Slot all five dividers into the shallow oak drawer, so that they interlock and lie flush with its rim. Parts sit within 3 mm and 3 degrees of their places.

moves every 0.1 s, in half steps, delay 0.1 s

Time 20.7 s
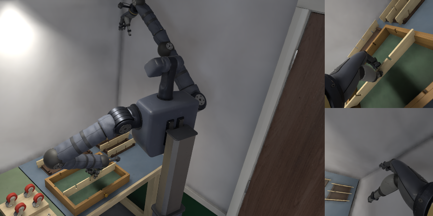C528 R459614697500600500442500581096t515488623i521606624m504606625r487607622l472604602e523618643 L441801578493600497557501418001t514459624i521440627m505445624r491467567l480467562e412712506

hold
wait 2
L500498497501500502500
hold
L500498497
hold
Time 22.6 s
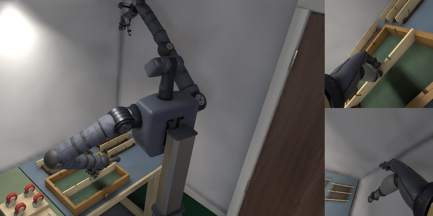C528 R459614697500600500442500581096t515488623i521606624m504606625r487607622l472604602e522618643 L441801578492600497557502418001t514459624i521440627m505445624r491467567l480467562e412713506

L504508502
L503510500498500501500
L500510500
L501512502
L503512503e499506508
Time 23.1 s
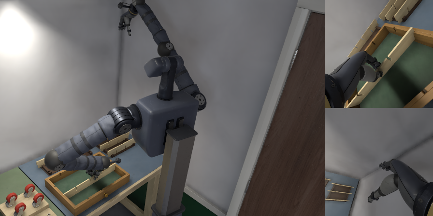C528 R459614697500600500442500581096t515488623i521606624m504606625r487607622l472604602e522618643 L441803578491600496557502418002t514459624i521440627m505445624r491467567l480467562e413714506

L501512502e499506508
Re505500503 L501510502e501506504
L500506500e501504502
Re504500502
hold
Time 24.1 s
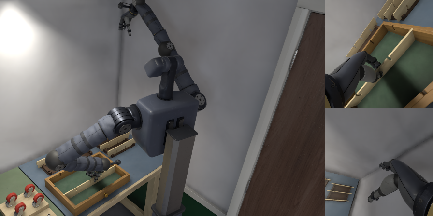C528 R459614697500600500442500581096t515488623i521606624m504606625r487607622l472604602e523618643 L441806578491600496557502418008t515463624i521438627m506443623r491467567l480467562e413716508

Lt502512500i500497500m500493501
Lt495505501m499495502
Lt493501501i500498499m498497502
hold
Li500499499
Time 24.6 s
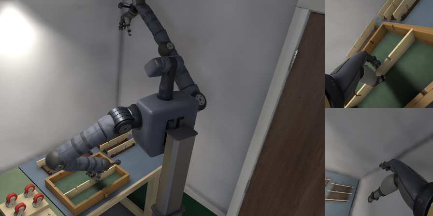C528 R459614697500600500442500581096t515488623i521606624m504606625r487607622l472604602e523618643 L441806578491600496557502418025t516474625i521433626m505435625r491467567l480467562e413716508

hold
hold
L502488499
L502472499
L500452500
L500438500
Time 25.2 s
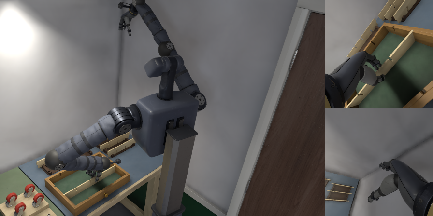C528 R459614697500600500442500581096t515488623i521606624m504606625r487607622l472604602e523618643 L441803578491600496557502418024t516473625i521432626m504435625r491467567l480467562e412714507

L500434500
L501436502
L501448502
L500464500
L500482500
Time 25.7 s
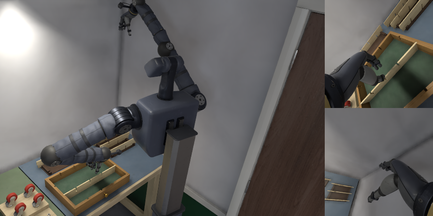C528 R459614697500600500442500581096t515488623i521606624m504606625r487607622l472604602e522618643 L441787578491600497557502418024t516473625i521432626m504435625r491467567l480467562e410706504

L500494500
hold
L500500500
hold
Le505504493
Re507498505 Le514510483
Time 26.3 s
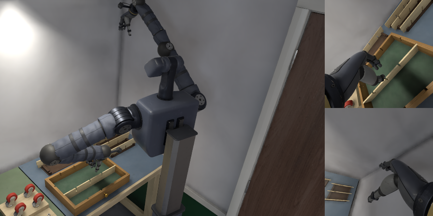C528 R459614697500600500442500581096t515488623i521606624m504606625r487607622l472604602e522618643 L441784578491600496557502418024t516473625i521432626m504435625r491467567l480467562e409705503

Le520516475
Re505500503 Le525516474
Le525516474
Re505500503 Le528518474
Le531520471
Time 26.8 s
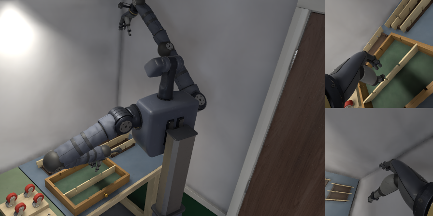C528 R459614697500600500442500581096t515488623i521606624m504606625r487607622l472604602e523618643 L441784578491600496557502418024t516473625i521432626m504435625r491467567l480467562e415708497

Re504500502 Le533520471
Le538522470
Re505498503 Le542524469
Le548526470
Re505500503 Le553528470
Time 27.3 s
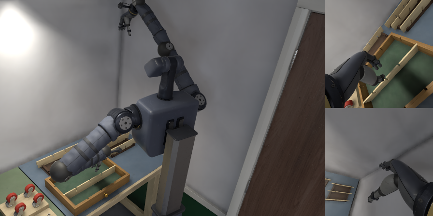C528 R459614697500600500442500581096t515488623i521606624m504606625r487607622l472604602e523618643 L441784578491600496557502418024t516473625i521432626m504435625r491467567l480467562e424714489

Le559530471
Re505498503 Le566530473
L501500502e573532475
Le573530480
Re501500502
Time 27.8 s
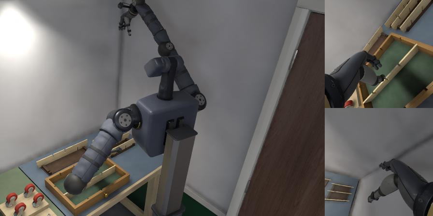C528 R459614697500600500442500581096t515488623i521606624m504606625r487607622l472604602e523618643 L441784578491600496557502418024t516473625i521432626m504435625r491467567l480467562e441722481

Le517508496
Re499502498
L499500498
hold
L503500503
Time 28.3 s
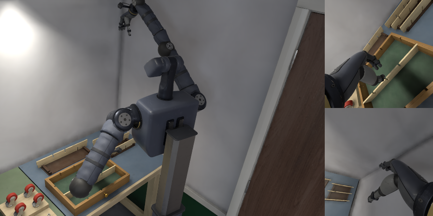C528 R459614697500600500442500581096t515488623i521606624m504606625r487607622l472604602e523618643 L441784578491600496557502418024t516473625i521432626m504435625r491467567l480467562e447724480

L503500516
L506502532503500500500
L507502552
L511504572503502500500
L514506593506502500500
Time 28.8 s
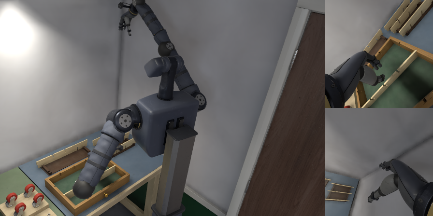C528 R459614697500600500442500581096t515488623i521606624m504606625r487607622l472604602e523618643 L442785586491600498557503418024t516473625i521432626m504435625r491467567l480467562e449731485

L517506609506502500500
L519504618506502500500
L520506622507502499500
L518506623507502499500e516544615
L517506622506502500500e514532615
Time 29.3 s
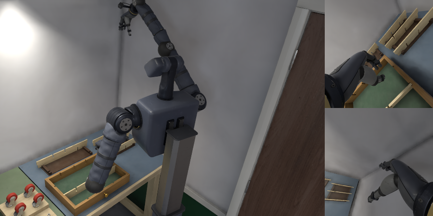C528 R459614697500600500442500581096t515488623i521606624m504606625r487607622l472604602e523618643 L447787617491600503555508417024t516473625i521432626m504435625r491467567l480467562e455749512

Re501500502 L519506621507502502500e517524612
L519506621508502501500e517514609
Re499502498 L519506621507502499500e488498610
L519506621507502499500e464484612
Re504500502 L515506616507502499500e480480606
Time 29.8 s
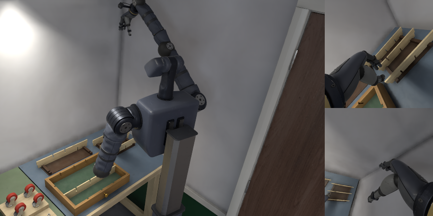C528 R459614697500600500442500581096t515488623i521606624m504606625r487607622l472604602e523618643 L452788651491599509554512416024t516473625i521432626m504435625r491467567l480467562e457754544

L514506606507502499500e508482593
Re505498503 L514506591e518484577
L513504571506500500500e518484561
Re503500503 L509502548
L503502529
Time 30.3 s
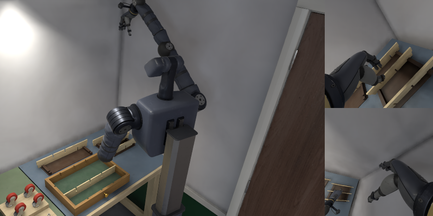C528 R459614697500600500442500581096t515488623i521606624m504606625r487607622l472604602e523618643 L456790676490599513553516417024t516473625i521432626m504435625r491467567l480467562e458749568

L500502513
L500500503502500499500
hold
hold
hold
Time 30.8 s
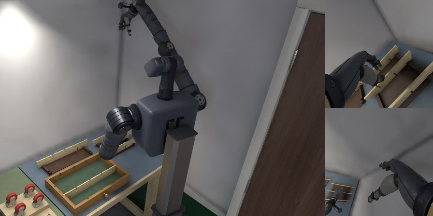C528 R459614697500600500442500581096t515488623i521606624m504606625r487607622l472604602e523618643 L456790679491599514553517417024t516473625i521432626m504435625r491467567l480467562e459748572

L500510500
L499522498
L500532497
L500536497
L502536499
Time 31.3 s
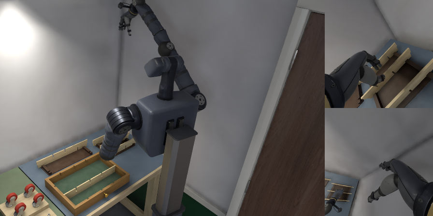C528 R459614697500600500442500581096t515488623i521606624m504606625r487607622l472604602e523618643 L456795679491599514553517417024t516473625i521432626m504435625r491467567l480467562e460748571

L500534500
L500530500
L502526499
L502522499e494498502
Re503500500 L500520500e490496503
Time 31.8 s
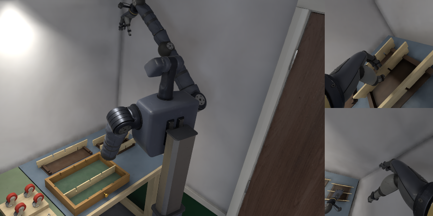C528 R459614697500600500442500581096t515488623i521606624m504606625r487607622l472604602e523618643 L456803678491599514553517417024t516473625i521432626m504435625r491467567l480467562e462748572

L497510500e493498504
Re505500503
hold
hold
hold
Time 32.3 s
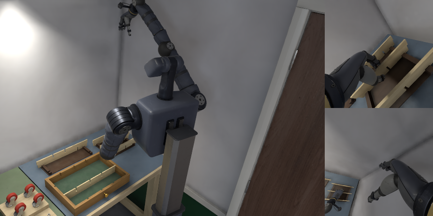C528 R459614697500600500442500581096t515488623i521606624m504606625r487607622l472604602e523618644 L456805678491599514553517417024t516473625i521432626m504435625r491467567l480467562e460748572

Lt500485498i501505500m500508499
hold
L500500500t501485498i500506500m500508499
Li500507499m500508498
Lt501494499i499507499m500509497
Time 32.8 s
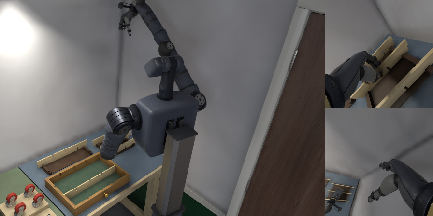C528 R459614697500600500442500581096t515488623i521606624m504606625r487607622l472604602e523618644 L456805678491599514553517417003t516459623i522437626m504443624r491467567l480467562e460748572

Lt501491498i500508499m500509496
Lt501487496i499508498m501510495
Lt501483493i499510497m501510494
Lt501481492m501510494
Lt500480491
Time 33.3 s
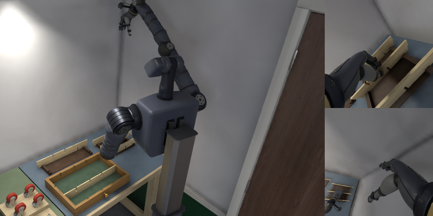C528 R459614697500600500442500581096t515488623i521606624m504606625r487607622l472604602e523618643 L456805678491599514553517417000t516459624i521441626m504446624r491467567l480467562e460748572

Lt500479490
hold
L500498500
L500490500
L500478500
L500466500
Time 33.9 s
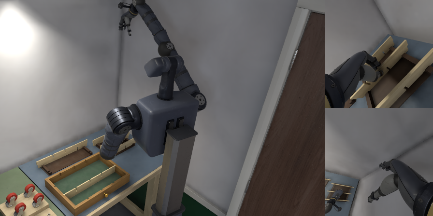C528 R459614697500600500442500581096t515488623i521606624m504606625r487607622l472604602e523618643 L456805678491599514553517417000t516458624i521441626m504446624r491467567l480467562e460748572

L500458500
L500446500
L499434498
L495430485500504500500
L490436467500508500500e463502469
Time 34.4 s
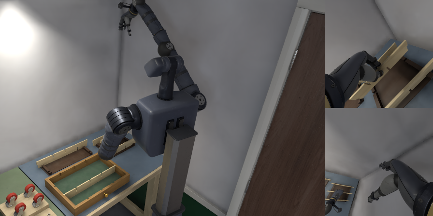C528 R459614697500600500442500581096t515488623i521606624m504606625r487607622l472604602e523618643 L456792678491599514553517417000t516458624i521440626m504446623r491467567l480467562e458748571

Re505500503 L477462433500514500500
L465486404500520500500
L461500389500524500500
L461500386499524498500
L461500386499524498500
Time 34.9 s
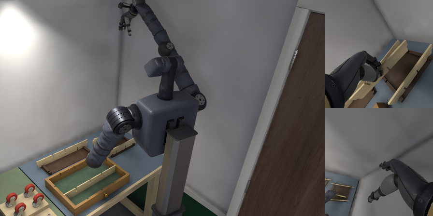C528 R459614697500600500442500581096t515488623i521606624m504606625r487607622l472604602e523618643 L449783659493598516540518410000t516458624i521440626m504446623r491467567l480467562e444749551

L462502388499524498500e427454381
L463502389499526498500e426436382
L462502391500528500500e427420386
Re501500502 L461502389500534500500e426398395
L462502388499540498500
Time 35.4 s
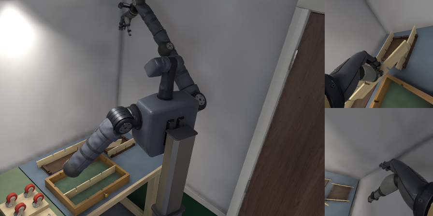C528 R459614697500600500442500581096t515488623i521606624m504606625r487607622l472604602e522618643 L439783629497599517517517403000t516458624i521440626m504446623r491467567l480467562e425735519

L466502398499542498500
L469504408499542498500
L472502427499536498500
L477500451499524498500
L486502468499516498500
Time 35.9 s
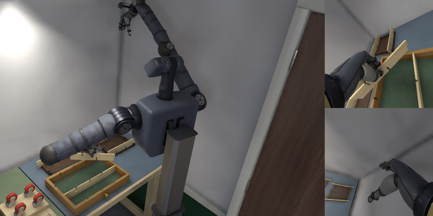C528 R459614697500600500442500581096t515488623i521606624m504606625r487607622l472604602e523618643 L431783602504599516481516403000t516458624i521440626m504446623r491467567l480467562e409703503

L489502472500514500500
L489500472500516500500e488466502
Re503500500 L489502472500516500500e493476498
L488502473500514500500
L492502472499516498500
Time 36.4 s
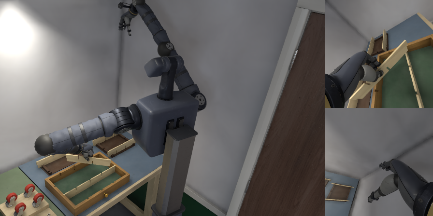C528 R459614697500600500442500581096t515488623i521606624m504606625r487607622l472604602e523618643 L427784594506599515467516407000t516458624i521440626m504446623r491467567l480467562e405692503

L488500461499524498500
L481500437500534500500
L474502423500542500500
L470506415500548500500
L469510411500552500500
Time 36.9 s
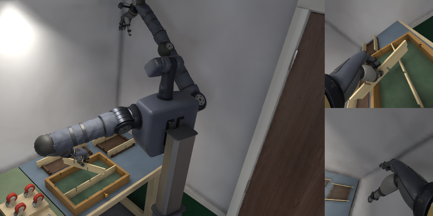C528 R459614697500600500442500581096t515488623i521606624m504606625r487607622l472604602e523618643 L423784580510599512444516419000t516458624i521440626m504446623r491467567l480467562e407689498

L471516417500548500500
L476520431500540500500
L484520450499530498500
L490514467497520500500
L494508481498510501500
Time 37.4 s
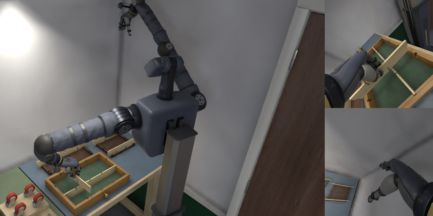C528 R459614697500600500442500581096t515488623i521606624m504606625r487607622l472604602e522618643 L416788560514599508417517446000t516458624i521440626m504446623r491467567l480467562e408688497

L498502494
hold
hold
hold
L500500500497500503500
L500502500493498504500
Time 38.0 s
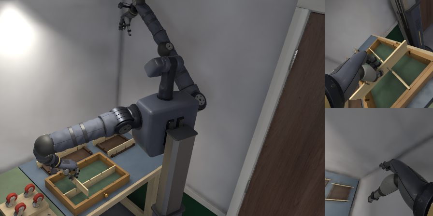C528 R459614697500600500442500581096t515488623i521606624m504606625r487607622l472604602e522618643 L415789558514599507415516450000t516458624i521440626m504446623r491467567l480467562e408689497

L499506498493498504500
L500508500494498502500
L500508500
L500508500
L502508499
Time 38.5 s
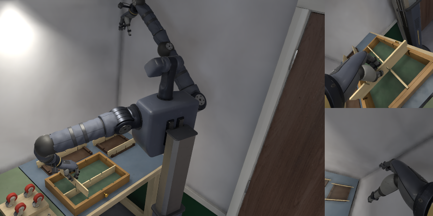C528 R459614697500600500442500581096t515488623i521606624m504606625r487607622l472604602e522618643 L415791558512599502415511448000t516458624i521440626m504446623r491467567l480467562e407690498

L502508499
L500506500
L500506500
L500508500
L500508500
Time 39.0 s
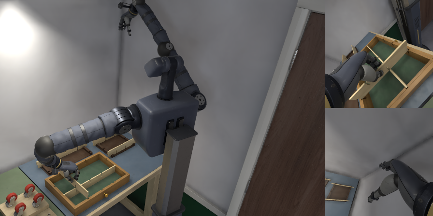C528 R459614697500600500442500581096t515488623i521606624m504606625r487607622l472604602e522618643 L415793557512599502415511448000t516458624i521440626m504446623r491467567l480467562e407691498

L500506500
hold
hold
L501498502
hold
hold
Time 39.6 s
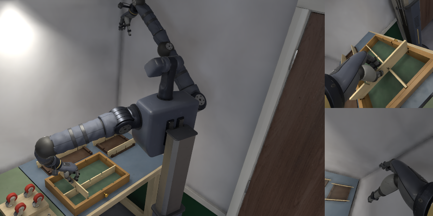C528 R459614697500600500442500581096t515488623i521606624m504606625r487607622l472604602e522618643 L415794557512599502415511448000t516458624i521440626m504446623r491467567l480467562e408692498

hold
L500506500498500501500
L500514500
L501518502
L502516499
L502512499
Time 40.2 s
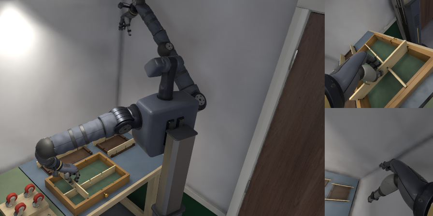C528 R459614697500600500442500581096t515488623i521606624m504606625r487607622l472604602e522618643 L415797558511599501415510448000t516458624i521440626m504446623r491467567l480467562e408694499

L501508502
L500506500
L499504498
L500502497
L503502497
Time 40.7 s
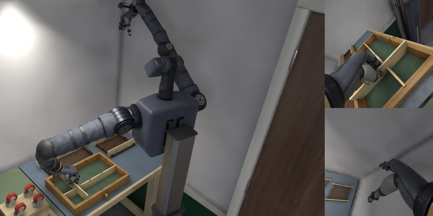C528 R459614697500600500442500581096t515488623i521606624m504606625r487607622l472604602e522618643 L415800557511599501415510448000t516458624i521440626m504446623r491467567l480467562e408696500

L500502500
L497502503
L500502503
L504502499
hold
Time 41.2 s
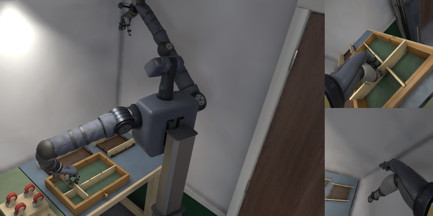C528 R459614697500600500442500581096t515488623i521606624m504606625r487607622l472604602e522618643 L415800558511599501415510448000t516458624i521440626m504446623r491467567l480467562e408697500

L500500500
hold
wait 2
L500504500
Re508498506 L499510498
L498512501
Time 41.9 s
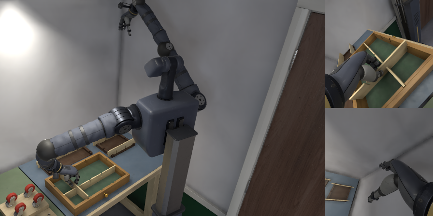C528 R459614697500600500442500581096t515488623i521606624m504606625r487607622l472604602e522618643 L415801557511599501415510448000t516458624i521440626m504446623r491467567l480467562e408697500

L498512501
L500512500
L500512500500500500500
L498512501
L498510501
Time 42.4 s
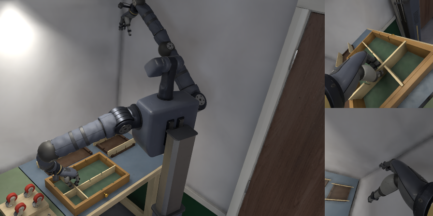C528 R459614697500600500442500581096t515488623i521606624m504606625r487607622l472604602e523618644 L415804557512599501415511448000t516458624i521440626m504446623r491467567l480467562e408700501

L500506500
hold
hold
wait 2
Lt500511500i500495500m500494500
Lt502510500
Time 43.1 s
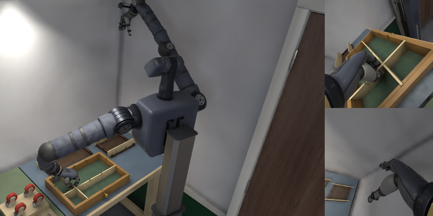C528 R459614697500600500442500581096t515488623i521606624m504606625r487607622l472604602e523618644 L414806557512599501415511448000t516458624i521440626m504446623r491467567l480467562e408701502

Lt503510500i499495500m501494500
Lt500513500i500495500m500494500
Lt498507501i500497500m500494501
Lt497503501m500496502
Lt498499501
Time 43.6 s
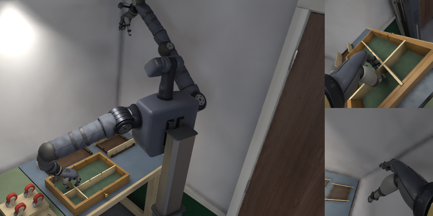C528 R459614697500600500442500581096t515488623i521606624m504606625r487607622l472604602e523618644 L414806557512599501415511448024t517474624i521433626m504437623r491467567l480467562e408701502

hold
hold
L500486500
L500472500
L500452500
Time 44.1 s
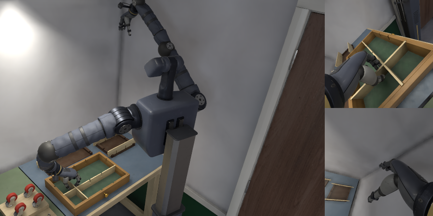C528 R459614697500600500442500581096t515488623i521606624m504606625r487607622l472604602e523618644 L414804557512599501415511448024t515473625i521433626m504435625r491467567l480467562e408700502

L501438502
L500432500i500500499
L502436499
L502448499
L501464502
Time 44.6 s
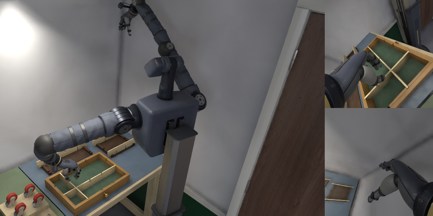C528 R459614697500600500442500581096t515488623i521606624m504606625r487607622l472604602e523618643 L414788557511599501415510448024t515473625i521433625m504435625r491467567l480467562e408688497

L501482502
L500494500
hold
hold
L500500500 B500500504
B500500517
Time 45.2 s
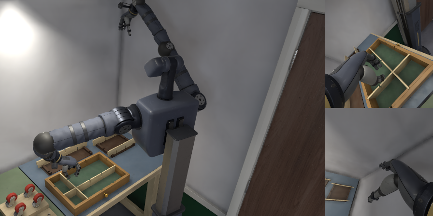C528 R459614697500600500442500581096t515488623i521606624m504606625r487607622l472604602e523618643 L414784557512599501415511448024t515473625i521433625m504435625r491467567l480467562e408685496

B500500535
R496498495e488506489 L499500496 B500500551
Re488504489 B500500561
R494500490 L498502494 B500500564
B500500560
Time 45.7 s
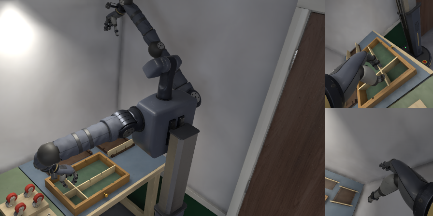C528 R436614683500600500429500570096t515488623i521606624m504606625r487607622l472604602e510618640 L416784538511599503425510435024t515473625i521433625m504435625r491467567l480467562e418684478

B500500550
B500500536
B500500518
R504500507 L501498504
R504500507e510498515 L500500506
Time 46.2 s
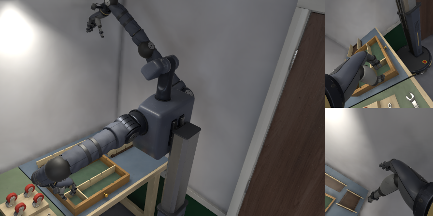C528 R420614667500600500420500560096t515488623i521606624m504606625r487607622l472604602e496618635 L420784521511599505435511425024t515473625i521433625m504435625r491467567l480467562e432684461

R501500504
hold
hold
hold
hold
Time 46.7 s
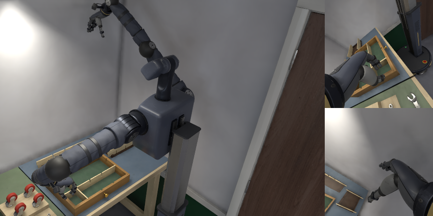C528 R421614668500600500420500560096t515488623i521606624m504606625r487607622l472604602e497618636 L420784522511599505435511425024t515473625i521433625m504435625r491467567l480467562e432685461

hold
hold
L496500514500496500500
L491500526500490500500
L481502545501484502500
